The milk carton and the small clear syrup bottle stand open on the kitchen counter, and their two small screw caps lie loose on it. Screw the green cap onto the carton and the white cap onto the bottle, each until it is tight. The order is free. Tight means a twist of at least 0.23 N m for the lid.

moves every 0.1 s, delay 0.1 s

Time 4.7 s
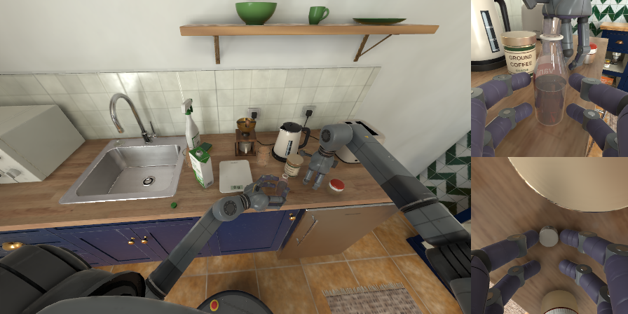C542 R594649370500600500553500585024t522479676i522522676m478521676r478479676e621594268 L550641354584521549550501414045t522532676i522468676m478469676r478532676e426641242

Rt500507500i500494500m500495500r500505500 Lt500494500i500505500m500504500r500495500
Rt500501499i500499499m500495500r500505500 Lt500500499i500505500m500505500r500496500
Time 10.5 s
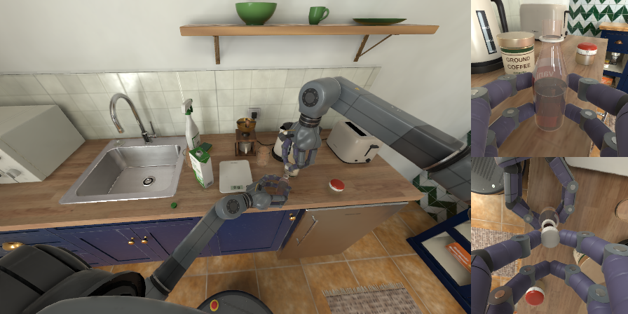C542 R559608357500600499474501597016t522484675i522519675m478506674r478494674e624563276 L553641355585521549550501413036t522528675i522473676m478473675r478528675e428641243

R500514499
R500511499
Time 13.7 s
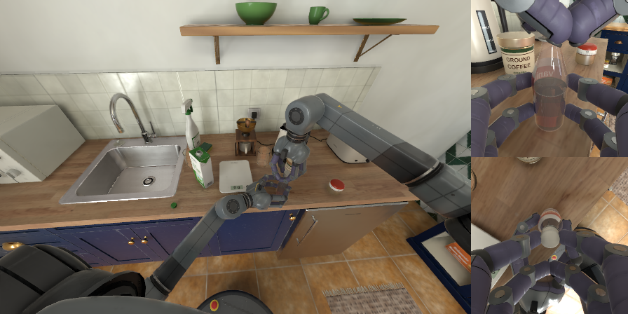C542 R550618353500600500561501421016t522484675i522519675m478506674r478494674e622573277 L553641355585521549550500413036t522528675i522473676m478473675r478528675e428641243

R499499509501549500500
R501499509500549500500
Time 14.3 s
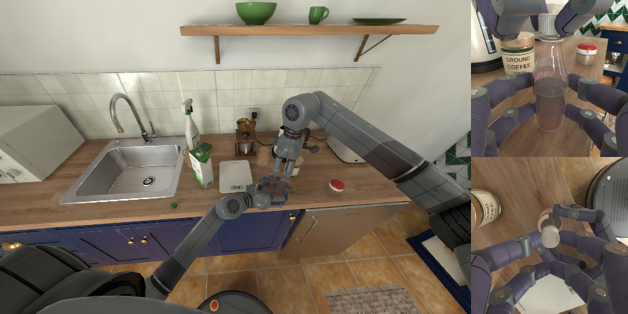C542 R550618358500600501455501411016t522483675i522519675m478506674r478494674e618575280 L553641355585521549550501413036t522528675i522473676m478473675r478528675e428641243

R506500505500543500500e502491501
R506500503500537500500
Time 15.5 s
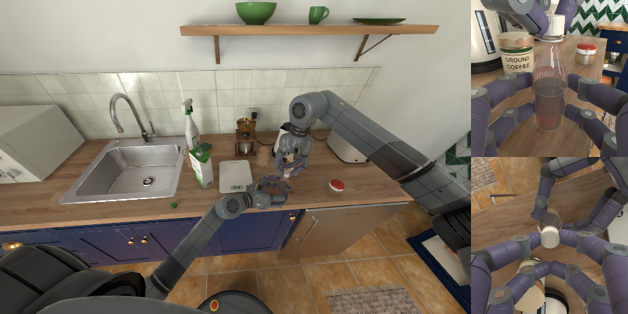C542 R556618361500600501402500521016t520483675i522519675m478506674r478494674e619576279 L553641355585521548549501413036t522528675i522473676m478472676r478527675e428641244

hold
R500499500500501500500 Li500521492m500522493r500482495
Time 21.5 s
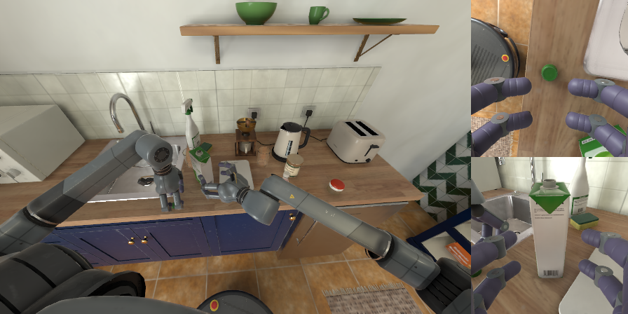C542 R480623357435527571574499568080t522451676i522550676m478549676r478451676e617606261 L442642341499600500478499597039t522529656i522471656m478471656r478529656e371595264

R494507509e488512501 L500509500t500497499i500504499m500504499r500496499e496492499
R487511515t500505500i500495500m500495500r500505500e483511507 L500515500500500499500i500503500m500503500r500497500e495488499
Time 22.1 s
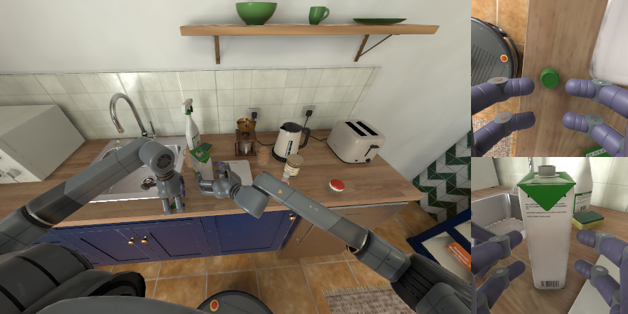C542 R473630365435528571574500568067t522457676i522543676m478543676r478457676e608612264 L442650341500600500478500597031t522525655i522476654m478475654r478524655e369592264

R491506508t500508499i500490499m500489499r500510499e489504506 L501505499t500501501i500497502m500497502r500503502
R496502504t500498501i500503501m500503501r500497501e495501503 L500502500t500500501
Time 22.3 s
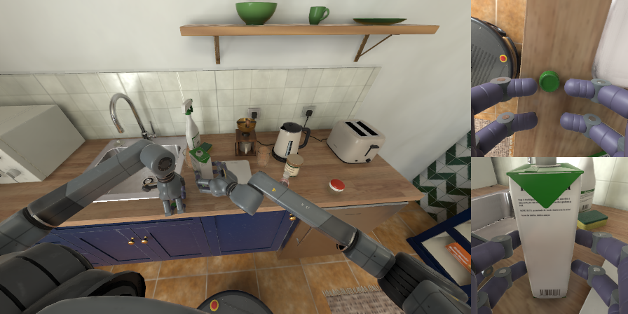C542 R470632369435528571574500568057t522461675i522537675m478537675r478463675e604614266 L442652341500600500478500597029t522525655i522477654m478477654r478523654e369592263

Re498500500
Ri500504501m500505501r500496501
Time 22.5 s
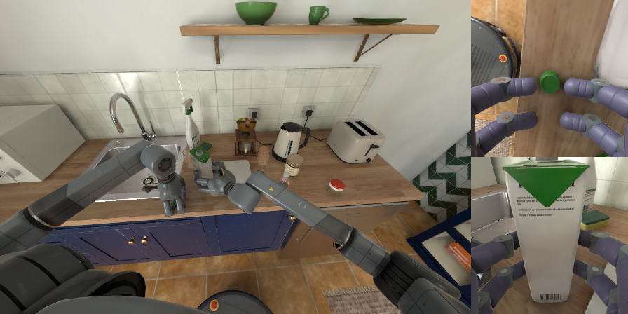C542 R468633370435528571574500568055t522462676i522537675m478536676r478463675e602614267 L442653341500600500478500597029t522525655i522476655m478476655r478523655e369592263

Rt500499500i500502500m500503500
Rt500505500i500496500m500495500r500504500 Lt500495500i500504500m500504500r500496500
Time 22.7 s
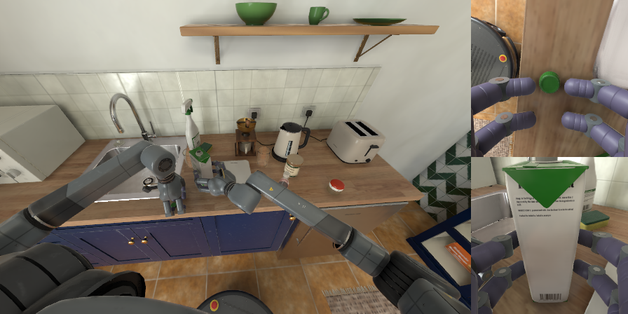C542 R468633370435528571574500568061t522460676i522540676m478540676r478460676e602615267 L442653341500600501478500597031t522525656i522475656m478475656r478525656e369592263

Ri500495500r500505500 Lt500494500r500495500
Rt500506500i500495500r500506500 Li500505500m500505500
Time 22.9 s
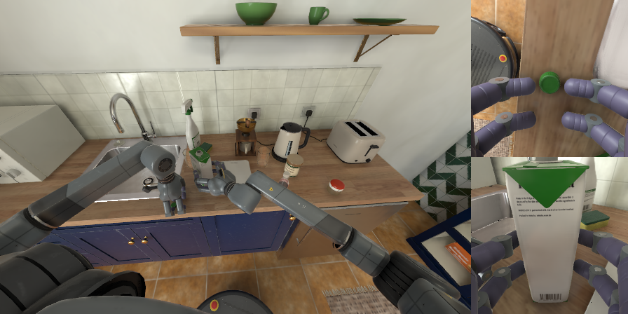C542 R469633370435528571574500568060t522461676i522540676m478540676r478460676e602615267 L442653341500600501478500597029t522524656i522476656m478476656r478524656e369592263

Rt500501500i500495500m500499500r500506500 Lt500497500i500505500m500505500r500495500
Rt500503499i500496499m500496499r500504499 L501500500t500498500i500505500m500505500r500495500
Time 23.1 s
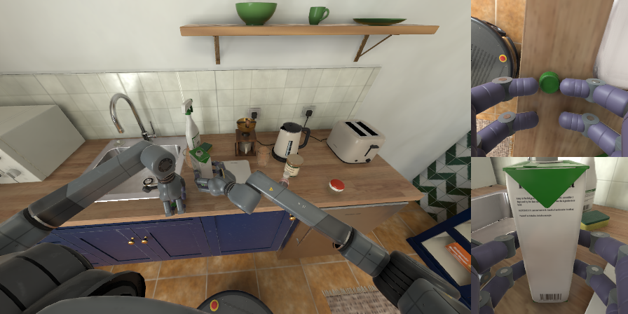C542 R468633370435528571574500568054t522463677i522537676m478537676r478463676e602615267 L442653341500600501478500597022t522520656i522479656m478479656r478521656e369592263

Rt500506498i500492498m500490498r500508498 Lt500503500i500499500m500505500r500495500
Rt500509498i500488497m500487497r500511497 Li500499500m500505500r500495500
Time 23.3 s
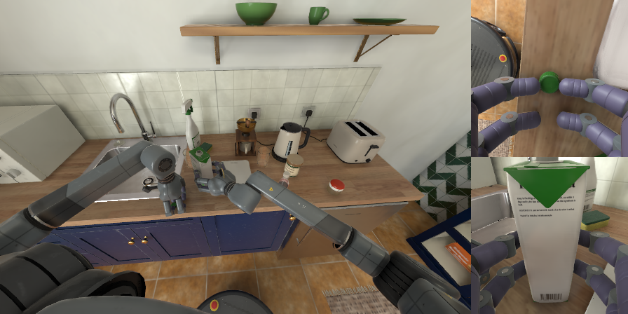C542 R468633370435528571574500568054t522463676i522537676m478537676r478464677e602615267 L442653341500600501478500597020t522519656i522480656m478482656r478518656e369592263

Lm500505500r500495500
Lm500505500r500495500
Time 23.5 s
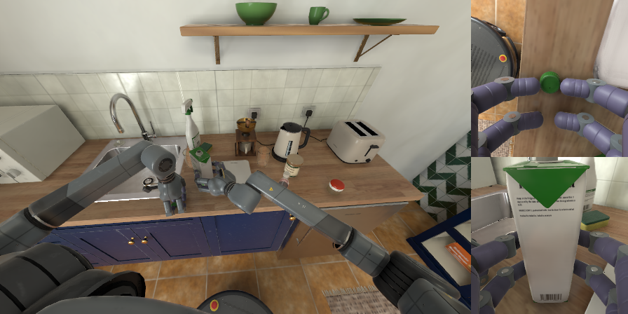C542 R468633370435528571574500568052t522464676i522536676m478535676r478464676e602615267 L442653341500600501478500597022t522521656i522480656m478485656r478515656e369592263

Lm500505500r500495500
Lm500505500r500495500
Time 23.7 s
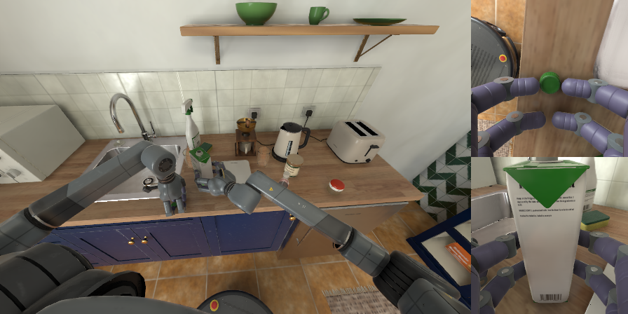C542 R469633370435528571574500568052t522465676i522535676m478535676r478464676e602615267 L442653341500600500478500597024t522522656i522480656m478488656r478512656e369592263

Lm500505500r500495500
Lt500497499i500502499m500501499r500499499
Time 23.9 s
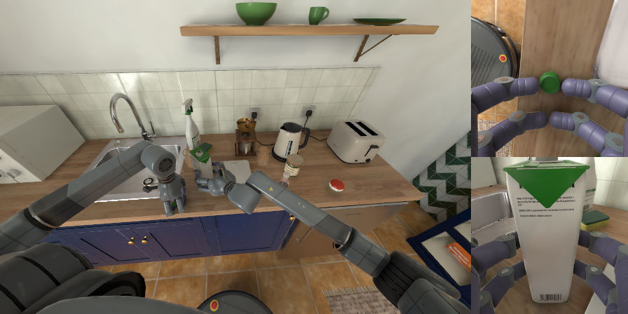C542 R468633370435528571574500568052t522465676i522535676m478535676r478464676e602615267 L442653341500600501478500597024t522522656i522480656m478490656r478509656e369592263

Lt500494499i500505498m500503498r500497498
Lt500493500i500505500m500503500r500498500
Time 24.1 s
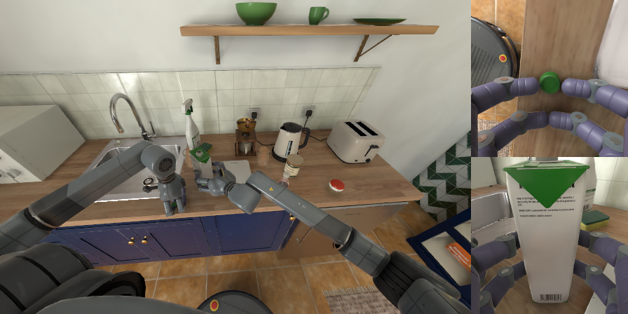C542 R469633370435528571574500568052t522465676i522535676m478535676r478464676e602615267 L442653341500600501478500597023t522522656i522480656m478491656r478508656e369592263

Lt500498500i500500501m500501500r500499500
Lt500497499i500504498m500503498r500497498
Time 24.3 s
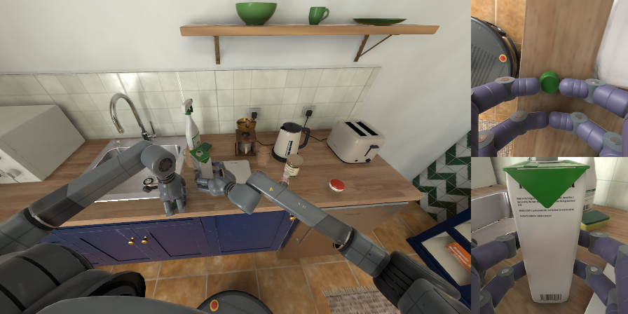C542 R469633370435528571574500568052t522465676i522535676m478535676r478464676e602615267 L442653341500600501478500597019t522519656i522481655m478492655r478508656e369592263

Lt500497498i500506497m500504497r500495497
hold
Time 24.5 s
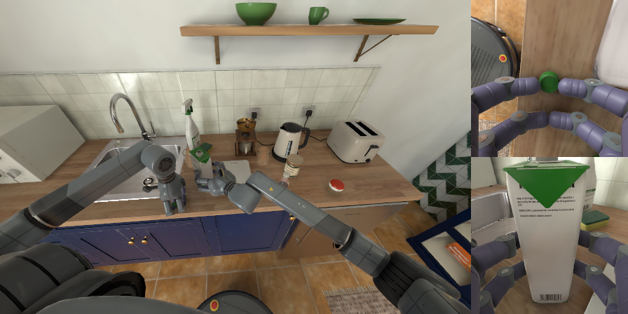C542 R469633370435528571574500568052t522465676i522535676m478535676r478464676e602615267 L442653341500600501478499597019t522518656i522480656m478492656r478508656e369592264

hold
hold
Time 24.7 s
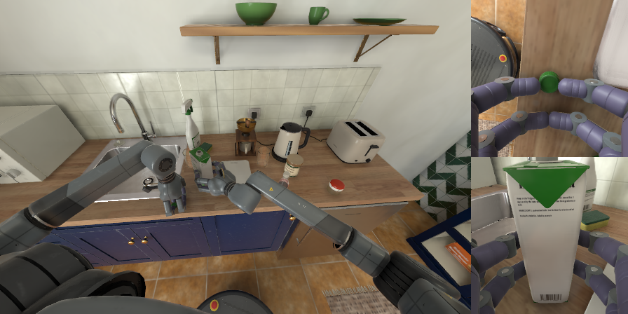C542 R469633370435528571574500568052t522465676i522535676m478535676r478464676e602615267 L442653341500600501478499597019t522518656i522480656m478492655r478507656e369592264

hold
R500500500499499500500t500511497i500484496m500484496r500515496 L500497500
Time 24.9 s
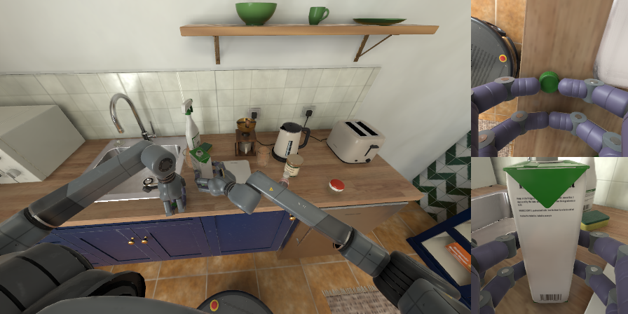C542 R469633370435528571574500568052t522465676i522535676m478535676r478464676e602615267 L442653341500600501478499597019t522518656i522480656m478492655r478507656e369592264

Rt500512497i500483496m500483496r500517496 L500492500
R500500501m500482496 L500484501499498500500i500506497m500504497r500495497
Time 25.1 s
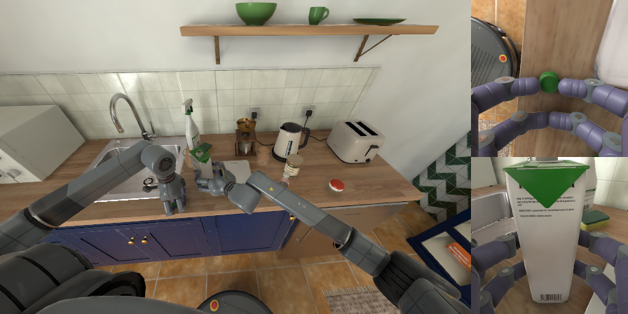C542 R468633370435528570573500568051t522465676i522535676m478535676r478465676e603614267 L442652341500600501478500597019t522518656i522481656m478492655r478507656e369592264

L500476503499496500500t500496498i500507497m500505497
L500465506500493500500t500494497i500509496m500507496r500493496
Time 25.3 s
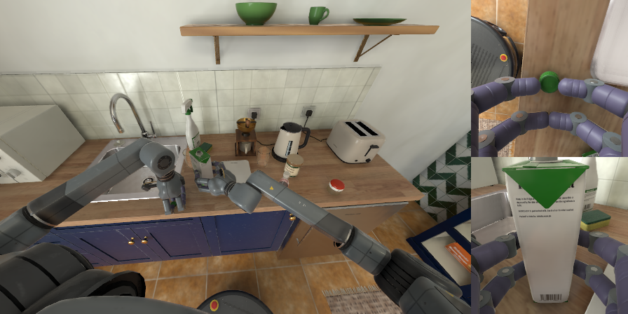C542 R468633370434528570573500568051t522465676i522535675m478535676r478465676e603614268 L442649341500600500476500597019t522518656i522481656m478492655r478507656e369592264

L500457508500490500500e494477517
L501450511500487500500t500493497i500510495m500509496r500491496e493468523
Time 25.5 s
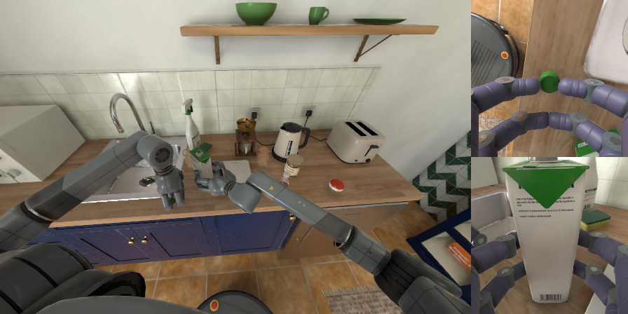C542 R468633370434528570573500568051t522465676i522535675m478535676r478465676e603613268 L442642342500600500472500596019t522518656i522481656m478492655r478507655e369591266

R501500500500500500500 L501447514500484500500e496468525
L501446516499481500500t500492496i500512494m500510495r500490495e498464527
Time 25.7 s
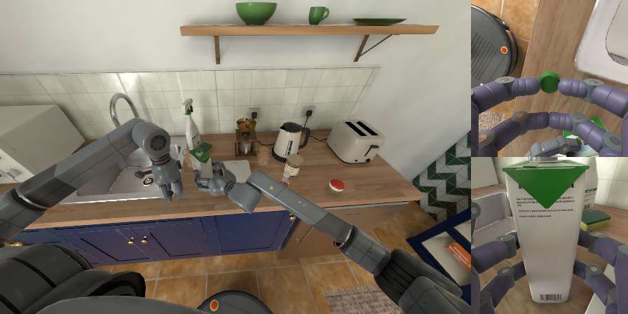C542 R469633370434528570573500568051t522465676i522535675m478535676r478465676e603613268 L442631344500600501462500593018t522518656i522481656m478492655r478507655e367583271

L502448517499478500500e498457525
R500500501 L503454519500475500500e499446521
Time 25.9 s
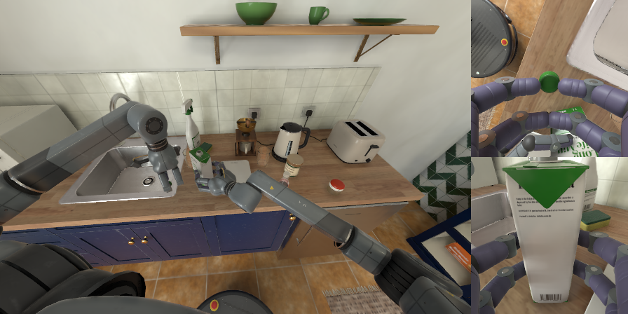C542 R469633370434528570573500568051t522465676i522535675m478535676r478465676e603613268 L443619348500600500450500586018t522518657i522481656m478493656r478507656e367576277

L504462520500472500500
L506471521500468500500
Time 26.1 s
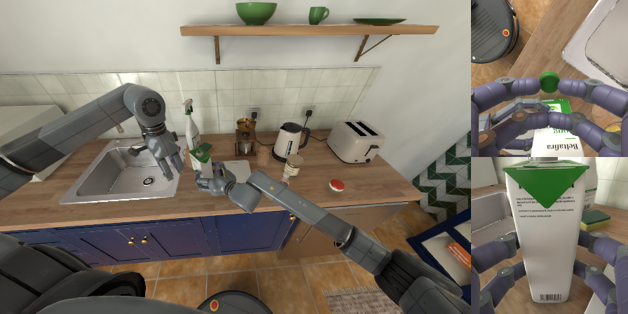C542 R469633370434528570573500568051t522465676i522535675m478535676r478465676e603613268 L443609352500600500434500575018t522518657i522481656m478493656r478507656e367564282

L508478523500465499500e510440511
L511484525500462499500e516449514
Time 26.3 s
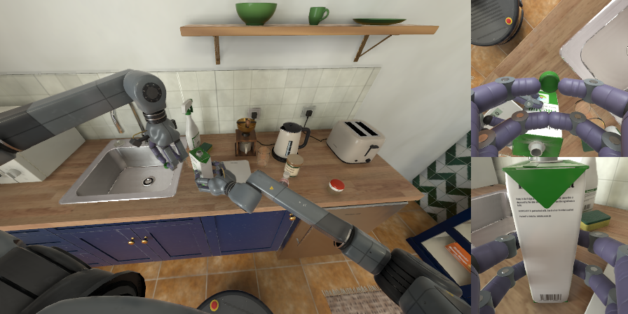C542 R469633370434528570573500568051t522465676i522535675m478535676r478465676e603613268 L444602357499600500418499558018t522518657i522481656m478493656r478507656e368548285

L515489529500459499500e522452518
L519491531500458499500
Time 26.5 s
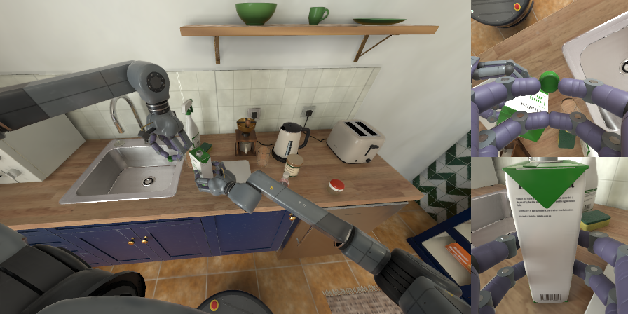C542 R468633370434528570573500568051t522465676i522535675m478535676r478465676e603613268 L446598362500600500405500532018t522518657i522481656m478493656r478507656e371536288

L522493532500459499500
L523495530501464500500
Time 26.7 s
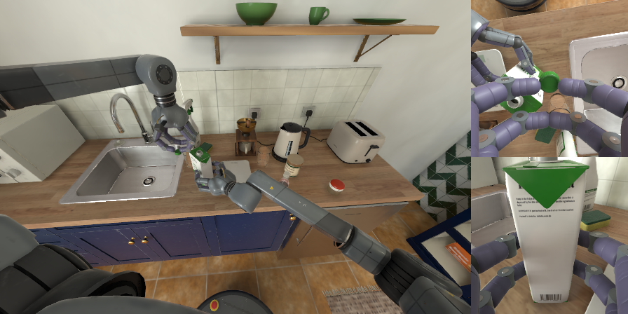C542 R469633370434528570573500568051t522465676i522535675m478535676r478465676e603613268 L450596369500600499400500500018t522518657i522481656m478493656r478507656e377525292

L521498525501471500500
L516500518501479499500
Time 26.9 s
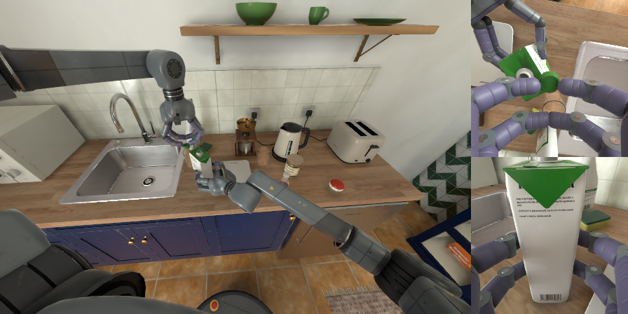C542 R468633370434528570573500568051t522465676i522535675m478535676r478465676e603613268 L454594374500600499402500478018t522518657i522481656m478493656r478507656e385517297

R500500500 L509502511501487499500
L504503506501494499500
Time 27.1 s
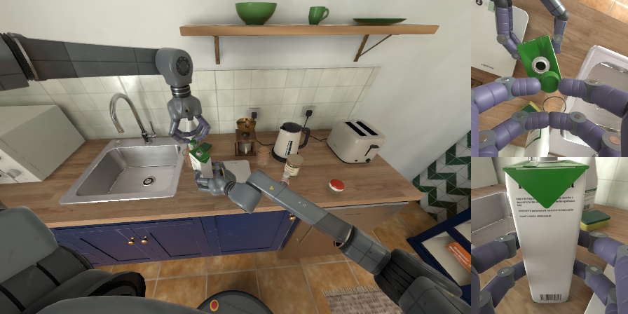C542 R468633370434528570573500568051t522465676i522535675m478535676r478465676e603613268 L459594379500600499410499457018t522518657i522481656m478493656r478507656e390513301

hold
Lt500492495r500490494
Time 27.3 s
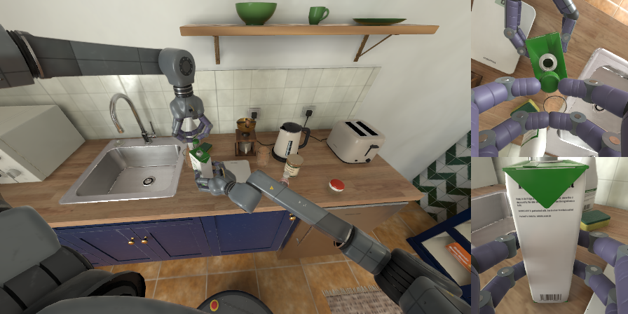C542 R469633370434528570573500568051t522465676i522535675m478535676r478465676e603613268 L460594381500600500412500452018t522518657i522481656m478493656r478507656e391513302

hold
L500500500500500500500
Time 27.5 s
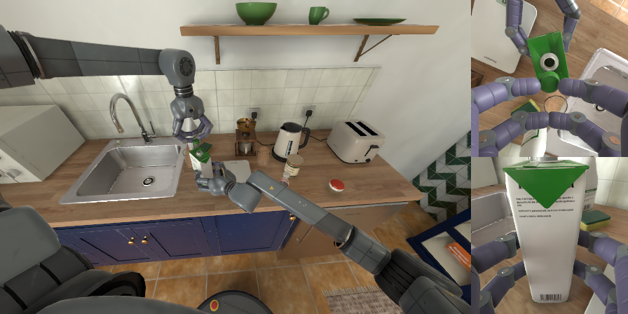C542 R469633370434528570573500568051t522465676i522535675m478535676r478465676e603613268 L461595381500600500412500452018t522518657i522481656m478493656r478507656e391513302

L501503499t500487492i500518490m500516489r500484489
L502507497t500482488i500525485m500523483r500477483
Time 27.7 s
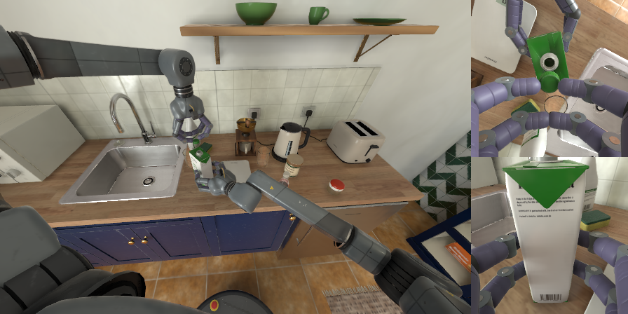C542 R469633370434528570573500568051t522465676i522535675m478535676r478465676e603613268 L461595381500600500412501452018t522518657i522481656m478493656r478507656e391513302

L503513495i500526484r500476482
L504519494t500481487i500528483m500524483r500476482
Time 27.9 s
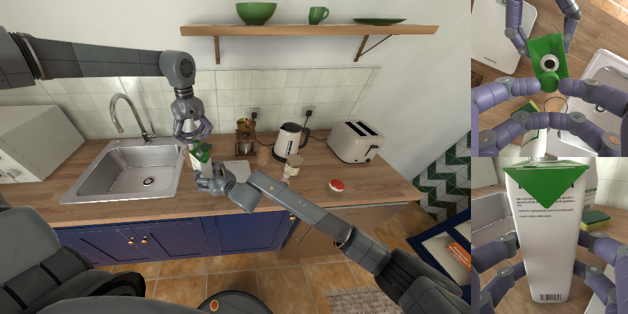C542 R469633370434528570573500568051t522465676i522535675m478535676r478465676e603613268 L461596381500600500413500452018t522518657i522480656m478493655r478506655e391513302

L503520494m500525483r500475482
L502516497t500480486i500529482m500525482r500475481
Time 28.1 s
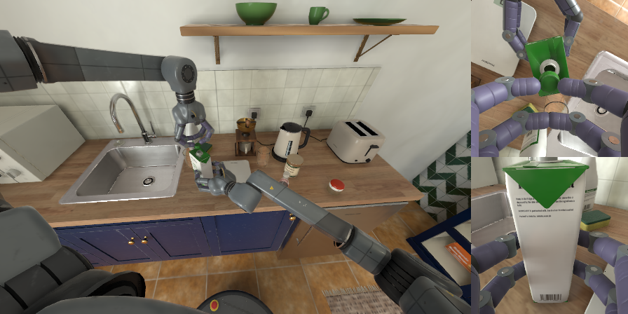C542 R469633370434528570573500568051t522465676i522535675m478535676r478465676e603613268 L462600379500600500412500452018t522518657i522481656m478493655r478506655e391513302

L501512499
L500508500t500479485i500530481m500526481r500473480
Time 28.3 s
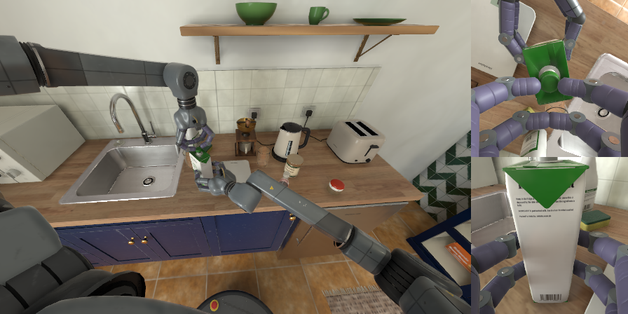C542 R469633370434528570573500568051t522465676i522535675m478535676r478465676e603613268 L462604378500600500412500452018t522518657i522481656m478494655r478506655e391514303

L500504500
Li500531479m500527480r500473479
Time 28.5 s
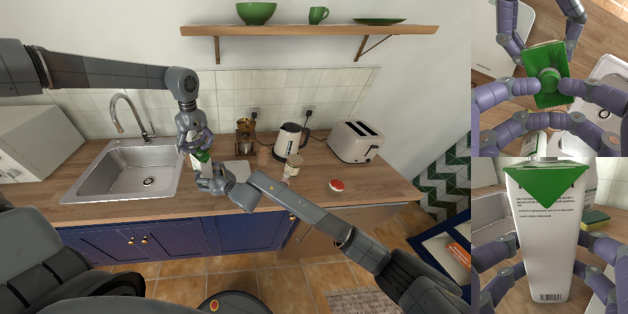C542 R469633370434528570573500568051t522465676i522535675m478535676r478465676e603613268 L462605378500600500412500452018t523518657i522481657m478494655r478506655e391514303

hold
hold
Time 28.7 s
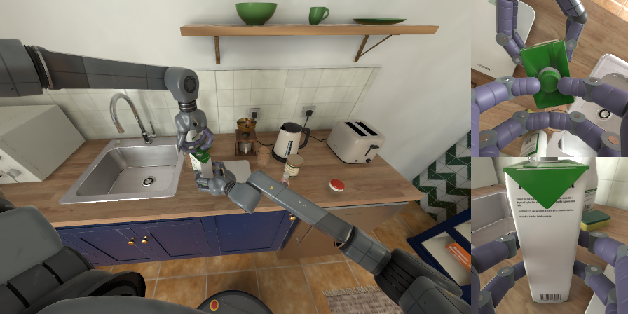C542 R469633370434528570573500568051t522465676i522535675m478535676r478465676e603613268 L462606379501600500412501452018t523517657i522480657m478494655r478506655e391515303

L501502499
L501504499500501500500
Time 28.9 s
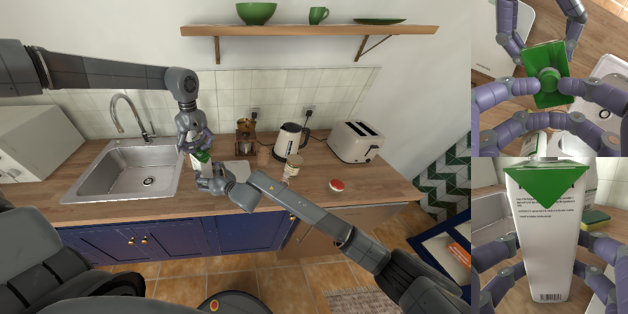C542 R469633370434528570573500568051t522465676i522535675m478535676r478465676e603613268 L462606379501600500412501452018t523517657i522480657m478494655r478506655e391515303

L501504500500506500500
L503504501500514500500
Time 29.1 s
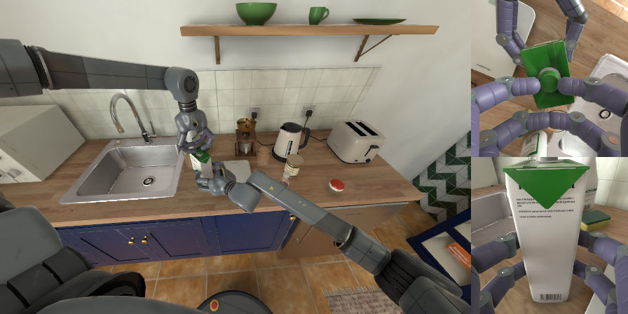C542 R469633370434528570573500568051t522465676i522535675m478535676r478465676e603613268 L462606379501600500412501452018t523517656i522480657m478494655r478506655e391515303

L505504501500527500500
L507504501500538501500
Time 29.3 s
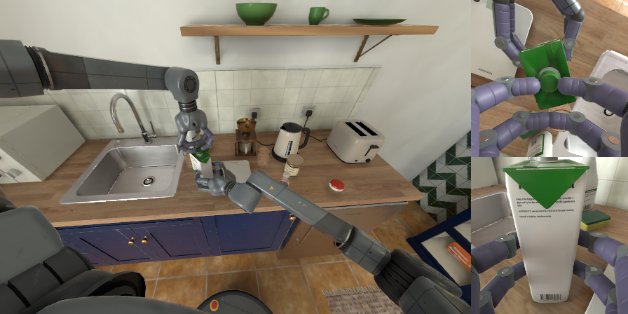C542 R469633370434528570573500568051t522465676i522535675m478535676r478465676e603613268 L463606379501600500408501461018t523517656i522480657m478494655r478506655e391515304

L509504500500545501500
L510504499500548500500e501508506
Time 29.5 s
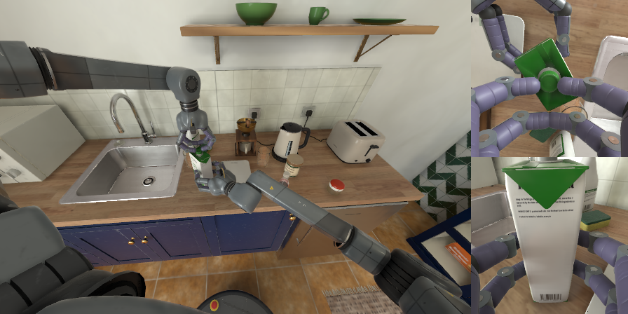C542 R469633370434528570573500568051t522465676i522535675m478535676r478465676e603613268 L464606379501600500401501488018t523517656i522480657m478494655r478506655e392516305

L509504497501549500500e499510505
L508504495501549500500e498508504
